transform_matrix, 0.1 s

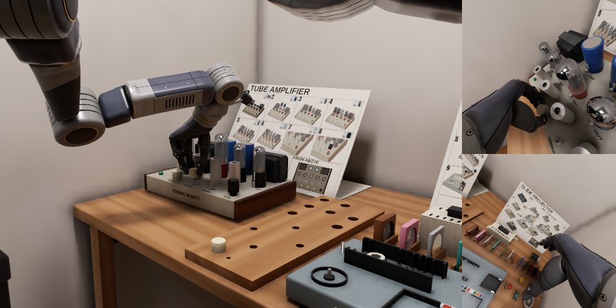R 481 -313 332, 0 0 -100, 100 0 0, 96, tips 15 -12 123, 21 106 124, 4 106 125, -13 107 122, -28 104 102. L 512 392 86, 0 0 -100, 1 -100 0, 19, tips 15 -28 124, 24 -62 125, 6 -62 125, -10 -43 56, -22 -42 51. Base. Camera -147 -355 342, 71 67 -22, 69 -73 0
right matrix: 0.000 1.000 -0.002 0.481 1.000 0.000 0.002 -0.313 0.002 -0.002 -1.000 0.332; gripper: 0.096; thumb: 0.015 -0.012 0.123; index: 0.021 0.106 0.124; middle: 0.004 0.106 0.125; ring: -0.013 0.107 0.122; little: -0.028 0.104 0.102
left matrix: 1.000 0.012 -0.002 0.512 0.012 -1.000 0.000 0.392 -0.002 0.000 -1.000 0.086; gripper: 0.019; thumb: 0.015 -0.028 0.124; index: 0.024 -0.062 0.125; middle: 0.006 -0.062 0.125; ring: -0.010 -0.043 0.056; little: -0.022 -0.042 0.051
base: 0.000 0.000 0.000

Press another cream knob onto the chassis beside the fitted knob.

right matrix: 0.000 1.000 -0.003 0.481 1.000 0.000 0.003 -0.313 0.003 -0.003 -1.000 0.332
left matrix: 1.000 0.012 -0.002 0.512 0.012 -1.000 0.000 0.392 -0.002 0.000 -1.000 0.082; gripper: 0.004; thumb: 0.015 -0.040 0.121; index: 0.023 -0.058 0.124; middle: 0.006 -0.055 0.123; ring: -0.010 -0.043 0.055; little: -0.021 -0.042 0.051
